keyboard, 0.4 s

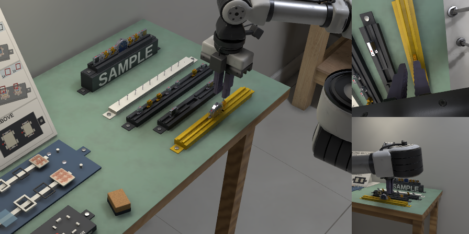R 161 805 1105, 0 100 1, 78 1 -62, 12. Camera 1688, 4 63 78, 100 -7 0

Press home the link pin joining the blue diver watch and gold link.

> f13
